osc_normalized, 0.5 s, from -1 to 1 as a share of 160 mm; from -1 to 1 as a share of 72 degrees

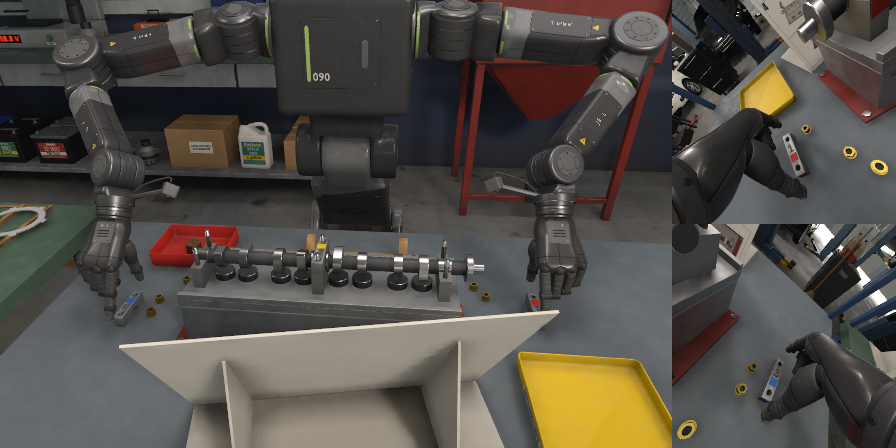R 447 -353 45, 0 0 -100, 100 2 0, 68, tips 15 -10 124, 15 103 125, 7 44 74, -10 41 66, -21 40 59. L 378 377 44, 0 0 -100, -100 -1 0, 69, tips 15 11 123, 15 -104 124, 7 -43 74, -10 -40 66, -21 -39 59. Base. Camera 1079 128 582, -86 -13 -50, -13 99 -2

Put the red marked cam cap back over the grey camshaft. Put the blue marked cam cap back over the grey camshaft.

[-0.001, 0.008, -0.176, 0.000, 0.000, -0.007, -0.43, 0.000, 0.000, 0.000, 0.000, 0.000, 0.000, 0.000, 0.000, 0.000, 0.000, 0.000, 0.000, 0.000, 0.000, 0.000, 0.012, 0.000, -0.172, 0.000, 0.000, 0.000, -0.44, 0.000, 0.000, 0.000, 0.000, 0.000, 0.000, 0.000, 0.000, 0.000, 0.000, 0.000, 0.000, 0.000, 0.000, 0.000, 0.000, 0.000, 0.000]
